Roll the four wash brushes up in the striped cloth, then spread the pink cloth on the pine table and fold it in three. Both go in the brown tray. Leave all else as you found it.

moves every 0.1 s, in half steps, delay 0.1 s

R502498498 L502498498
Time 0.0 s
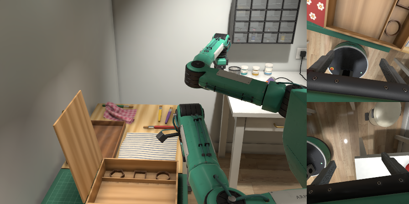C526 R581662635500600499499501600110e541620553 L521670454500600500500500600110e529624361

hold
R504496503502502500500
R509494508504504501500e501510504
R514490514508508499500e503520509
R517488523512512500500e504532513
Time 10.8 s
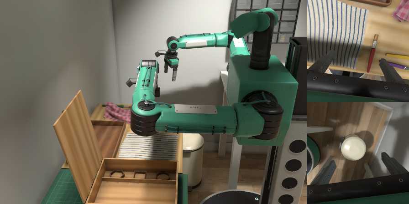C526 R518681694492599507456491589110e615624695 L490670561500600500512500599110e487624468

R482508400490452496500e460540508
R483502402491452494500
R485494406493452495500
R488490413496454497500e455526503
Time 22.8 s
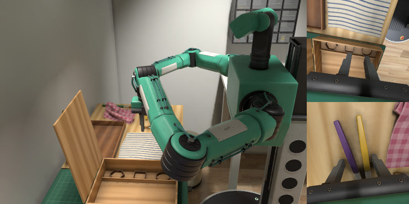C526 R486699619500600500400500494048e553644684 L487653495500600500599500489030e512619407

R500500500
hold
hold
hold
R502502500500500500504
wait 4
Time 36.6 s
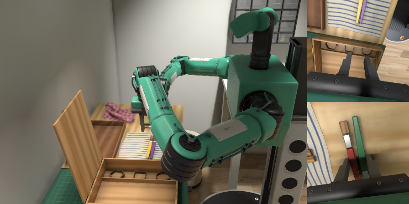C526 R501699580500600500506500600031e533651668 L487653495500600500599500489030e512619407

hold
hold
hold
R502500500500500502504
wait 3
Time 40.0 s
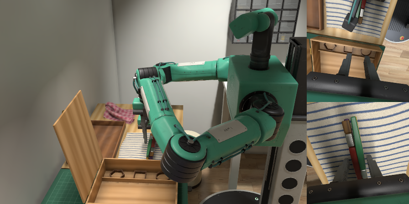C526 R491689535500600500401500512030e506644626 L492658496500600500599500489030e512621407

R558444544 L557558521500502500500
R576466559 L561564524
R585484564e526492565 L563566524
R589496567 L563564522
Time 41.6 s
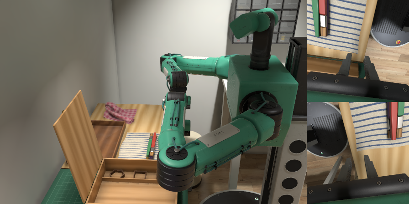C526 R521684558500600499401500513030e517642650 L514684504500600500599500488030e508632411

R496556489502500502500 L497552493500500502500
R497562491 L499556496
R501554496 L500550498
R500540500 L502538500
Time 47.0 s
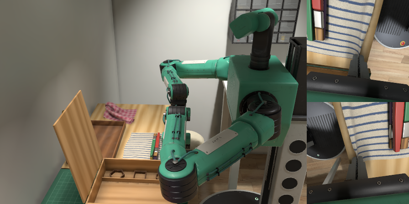C526 R519694556499600500401499512002e516647648 L512695503499600500599501487002e509638410

R456454507 L454454507
R452458507 L450458508
R448466508 L446466508
R444474507 L444474507
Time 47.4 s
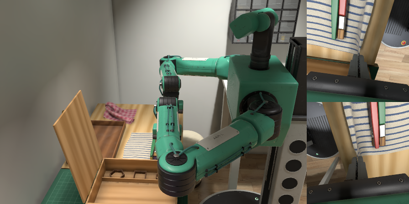C526 R509685557499600500401499512002e516642649 L502686504499600500599501488002e507634411

R440488509 L442486507e490488515
R440502509 L440500507
R442516509 L442516507
R446528508 L446528508
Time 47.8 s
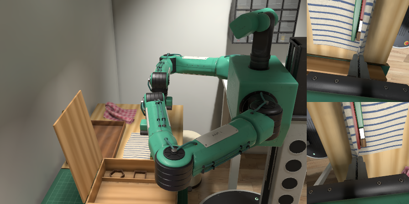C526 R497684559499600500401499512002e516642649 L490684506499600500599501488002e505633414

R457540505 L457540505
R469548505 L467548505
R481548503 L481548503
R491540503500500500522e504516503 L492540501500500500522
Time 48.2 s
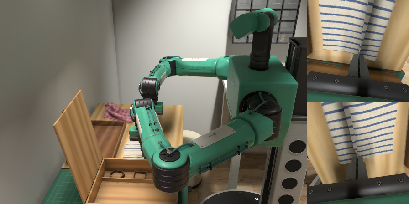C526 R488693560499600501401499512002e516646648 L481693507499600500599501488002e504638416

R500524500 L498524500
R502508500
hold
hold
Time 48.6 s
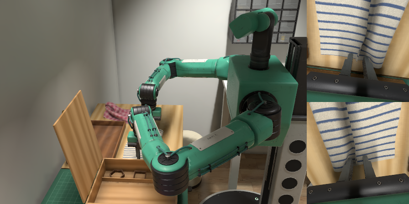C526 R487697560500600501401499512024e516647648 L480698507500600500599500488024e504639416

hold
R496480501 L496480501
R489462502500500500506 L489462502500500502506
R473446506 L473446506
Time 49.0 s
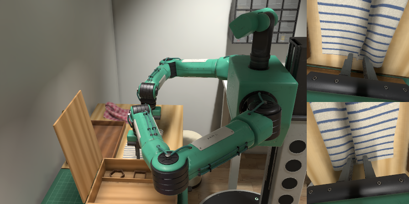C526 R486694561499600501401499512030e516645648 L479694507499600500599501488030e504638417

R456442509498502500500 L456442507e484466522
R431454513 L432452509500500498500
R419468515e488476484 L417466511
R421478516 L419478511
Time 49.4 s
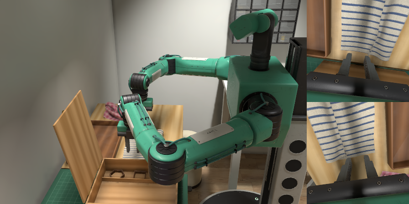C526 R473684563500600500401500513030e514640646 L466684509500600500599500487030e500632422

R437484512 L436482508
R467492507 L465490504
hold
hold
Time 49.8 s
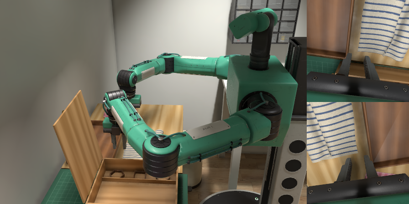C526 R464682565500600500401500513030e513638643 L457682510500600500599500487030e498631426

hold
R506520499 L506520501498500500500
R511542498 L512544502
R511560498 L512562504
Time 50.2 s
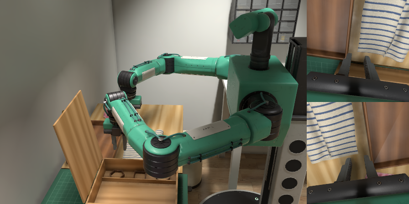C526 R465687564500600500401500513030e513641644 L458687510500600499599500487030e498634426

R509564497 L508564501
R506556499 L506556501
R504542501500500498500 L506542501
R502522500 L504522501500500500500
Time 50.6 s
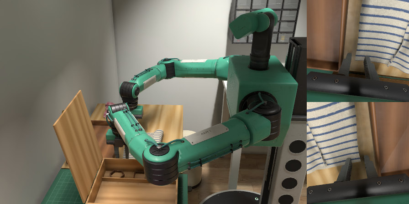C526 R466698564500600500401500513030e514647644 L459698511500600499599500487030e498639426

hold
hold
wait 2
R502500500 L500500500
R502504500 L500504500
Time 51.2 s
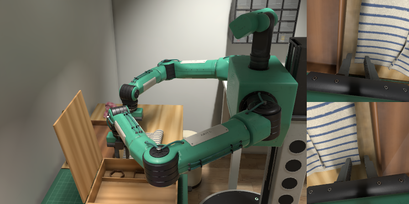C526 R466699564501600500401501513030e514648643 L459700511500600499599500487030e498640426

R502506500 L502504500
L502504500
hold
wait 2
R504504501500500500493 L504504501500500500492
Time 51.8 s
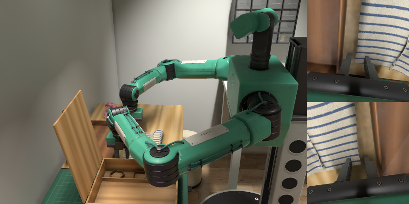C526 R466700564501600500401501513030e514648643 L459700511500600499599500487030e498640426

R508504501 L506504501
R510504502500500502492 L510504500500500500485
R510504500 L510504500
R510504500500500500492 L512502500500500500493
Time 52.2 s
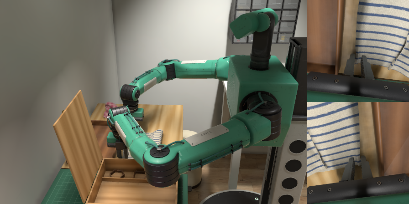C526 R467700564500600500401500513015e514648644 L460700511501600499599499487015e499640426

R512504498 L512504500
R512504500500500500495 L511504498500500500495
R512504500 L512504498
R510504500 L512504498
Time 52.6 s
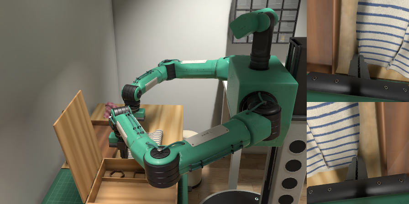C526 R469700564500600500401500513002e515648645 L462700510500600499599499487002e499641425

hold
hold
hold
R514486498 L512486500
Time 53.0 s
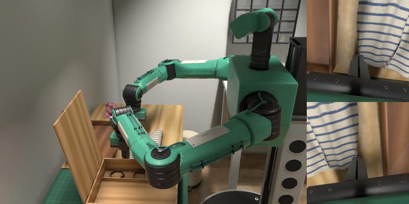C526 R470700563500600500401500513002e515648645 L463700510501600499599499487002e499641424

R525468498 L523468498
R531450497 L531448497
R535444496 L537442496
R541446494 L543448497
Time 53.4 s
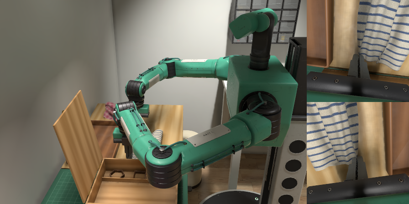C526 R475691563500600500401500513002e515645646 L468691509500600499599500487002e500637422

R550454494 L547454495
R554460494 L554460494
R558464493 L558464493e508478485
R562476494e503486507 L562474494
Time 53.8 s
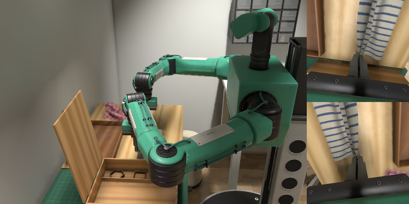C526 R486683561500600500401500513002e516642648 L479683508500600499599500487002e502633418

R564490492 L564488494
R564502492 L566502494
R566514492 L566516492
R562526494 L560526493
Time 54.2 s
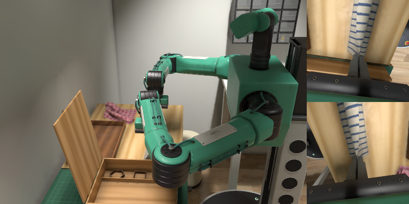C526 R499683560500600500401500513002e516642650 L492683507500600499599500487002e505633415

R554536494 L554536494
R541546496 L543548497
R531552497 L531552497
R512552498 L512550498
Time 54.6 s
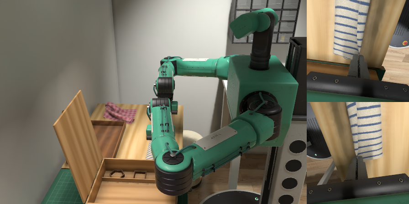C526 R508692559500600500401500513002e518648650 L501692506501600499599499487002e506638413

R498542502500500500522 L498540500500500500522
R493524503 L494524501
hold
hold
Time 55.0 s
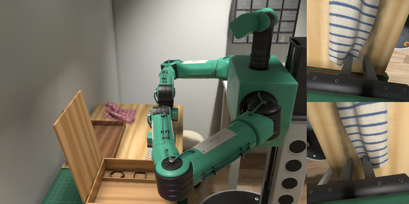C526 R507698559500600500401500513024e518651650 L500698506501600499599499487024e507641413

hold
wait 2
R504496501 L502496500
R508478499 L506480499
R508458499 L508458499
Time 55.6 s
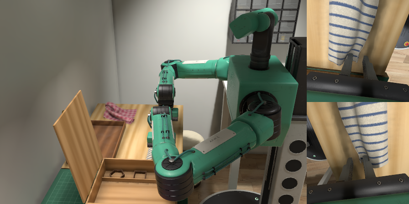C526 R507697559500600500401500513024e518650650 L500697505501600499599499487024e507640413

R497438506 L498436500
R479428515500500500540 L480428497502500500540
R460444522500500500540 L458444497502500500540e498466500
R451468527500500500540e508478515 L446466495500500502540e496478501
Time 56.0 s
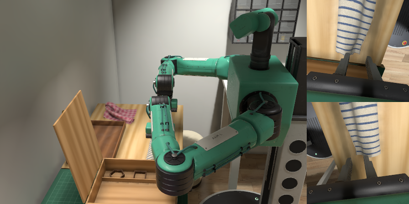C526 R503684561500600500401500513050e518643652 L496684505500600500599500487060e507634412

R465488519500500500540e506488511 L460484498500500502535
R487494508500500502527e503492505
Re500502500 L502502500500500500500
hold
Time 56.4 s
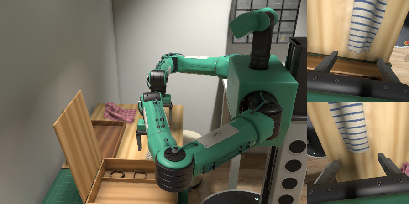C526 R499683563500600500401500513095e519642653 L491683504500600500599500487095e507633412

R502498500
hold
hold
R500520498500500500497 L502520500
R499544496 L502542500
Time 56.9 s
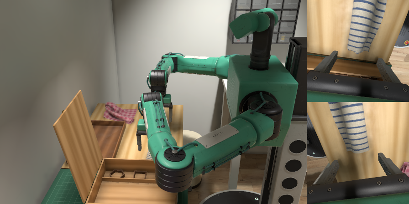C526 R499684563500600500401500513094e519642653 L491684505500600500599500487095e506634412

R499562496500500498500 L502560500
R498562498 L502564500
R502556500 L504556501
R502542500 L504542501
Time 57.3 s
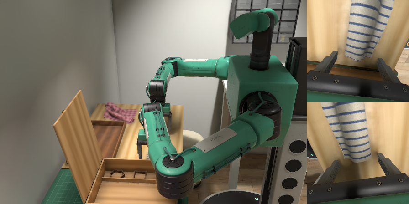C526 R498697563501600500401501513092e520649652 L491697505500600500599500487095e507640412

R502522500 L502522500
hold
hold
R502498500500500500460 L502496500500500500460
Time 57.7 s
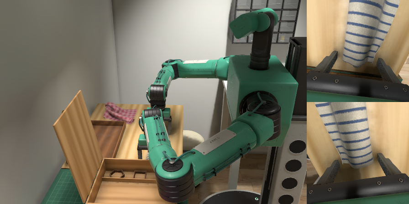C526 R498700563501600500401501513092e520651652 L491700505500600500599500487095e507642412

R502498500500500500460 L502498500500500500460
R502498500500500500460 L502498500500500500460
R502498500500500502460 L502498500500500500460
R502498500500500502490 L502498500500500500490
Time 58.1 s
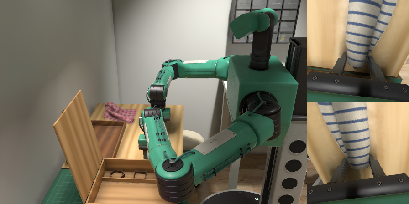C526 R498699563501600500401501513030e520651653 L491700505500600500599500487029e507642412

R502498500500500500490 L502498500500500502490
R502498500500500500490 L502498500500500502490
R502498500500500500490 L502498500500500500490
R502498500500500500490 L502498500500500500490
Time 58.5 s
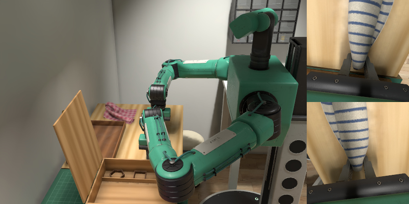C526 R498699563500600500401500513022e520651653 L491700505500600500599500487018e507642412

R500498500500500500490 L502498500500500500491
R500498500500500500493 L502498500500500500491
L500498500500500500497
R502498500500500500497
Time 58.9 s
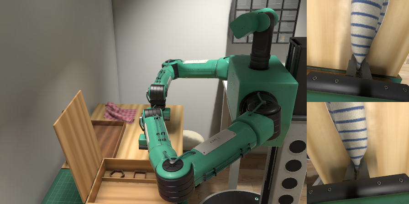C526 R498699563501600500401501513007e520651652 L491699505500600500599500487006e507642412

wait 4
R502500502500500500506
hold
hold
R502498500
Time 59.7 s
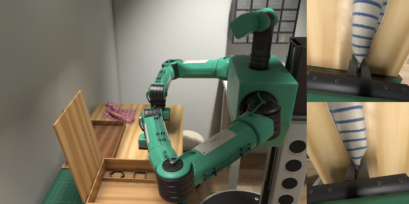C526 R498699563501600500401501513006e520651653 L491699505500600500599500487006e507642412

hold
R502492500 L502492500
R498472502 L498472502e495480505
R489448502 L489448502
R475428504499500504500 L473428506497500504500
R454424507499500506500 L454426509493500505500
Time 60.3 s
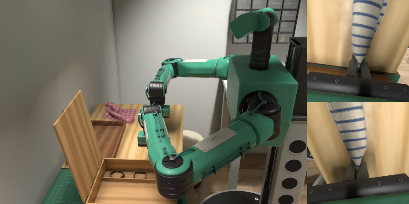C526 R495690563500600500401500513006e519646652 L488690505499600500599501487006e506636413

R427440513496500510500 L429440515490500511500
R408464518496500512500e496474499 L410464518488502514500
R399482522495500515500e498482500 L400482518486502514500
R396488520495500515500 L398488520485502516500
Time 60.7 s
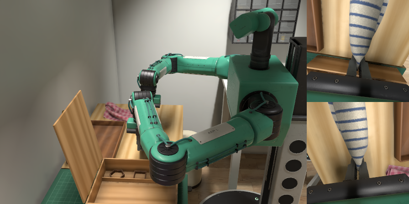C526 R480682566494600498401494513006e518640652 L474682508492599493599507486006e500631423

R396492520497500516500 L398492520485502516500e468480564
R396494520497502516500 L398494520485502518500
R396494520497502518500 L396492520487502518500
R396494520495500517500 L396494520487502518500
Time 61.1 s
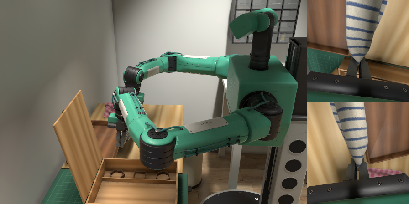C526 R458681570484599496402485514006e516640650 L452681512482597483598515484006e494628435

R396494520495500517500 L394492519485502518500
R396494520495500517500e486496475 L396492520485504518500e478486575
R396492520497500518500e482492471 L396494520485504516500
R398496520497500516500 L398498518487502516500
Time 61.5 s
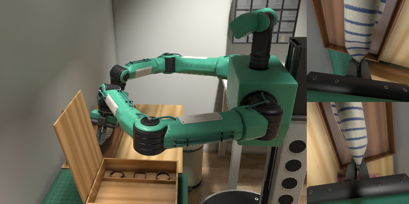C526 R436680574473596492404475514006e513639645 L430680517471592474595524480006e489625450

R402516519497500516500 L402516517487502516500
R419536515498500514500 L419536513490502515500
R458562507 L460564508494502509500
R498572502 L496572501e496534512
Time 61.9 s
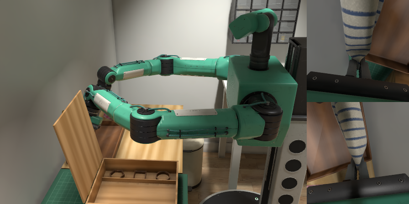C526 R418684578465593491407467515006e511643639 L412685520464587467593530478006e487630463

R519562497 L517562497
R521538497500500502530 L521538497500500502530
R514518498 L515520496
R506504499
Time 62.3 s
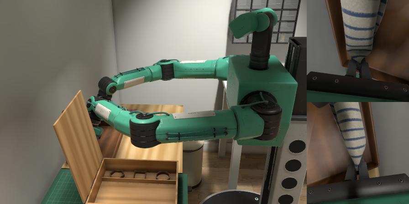C526 R420696577464593491407465515021e513648641 L414696520462586467592531477028e487633462

L502500498
hold
hold
hold
hold
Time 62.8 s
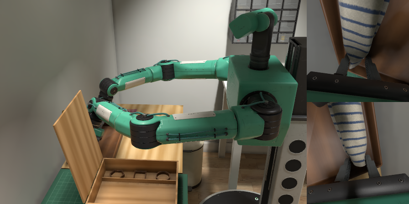C526 R420696577464593491407466515036e513648641 L414696520462586467592531477036e487633462

R510478504 L512480504
R520456511 L523456510
R533434523 L537432522
R545426534500500498500e521466544 L549426536
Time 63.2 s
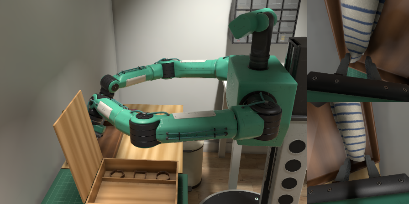C526 R424689580464593491407465515036e514645646 L418689522462586467592531477036e487630460

R555434549501500494500e526464551 L560436554505500497500
R563448561502500490494 L568452568509498491494
R569464572502500486500 L573466575512498486500
R571470574505500483500 L574470579515498482500e498494536
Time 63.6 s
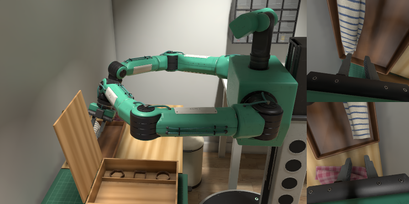C526 R436678592469595492406470514030e522639658 L431678535467590471594528479030e487625465

R575482577505498481500 L574478579517496480500e498502540
R575490577505498481500 L574482579519496481500e498504540
R574502579505500481500 L576494579519496481500
R573512576505500481500 L576500579519498481500
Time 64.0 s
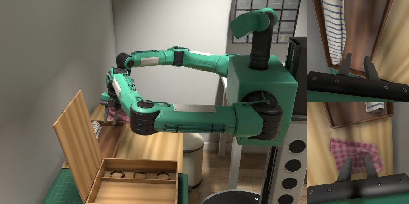C526 R451675608482598495402482513030e532637669 L447675552480597483597517485030e487625472

R573520575505498481500 L575506577519498481500
R569522572505498479500 L571506574519496481500
R561520562505498479500 L565506565517496480500
R549516548505500483500 L550504553517498482500
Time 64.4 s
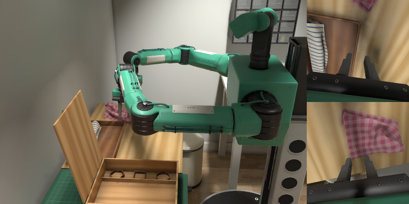C526 R465680623495600498401496511030e542638678 L462676567494600495599505488030e487631479

R528508527504500488500 L530502529512498488500
R513502508
hold
hold
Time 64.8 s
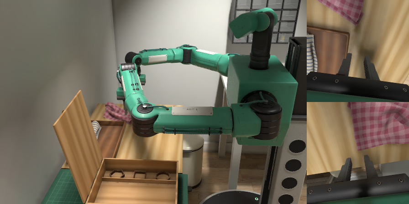C526 R469681626501600500401501511030e544638679 L465676571500600500599500489030e487634481

L502498498
hold
R501496496
L503498496
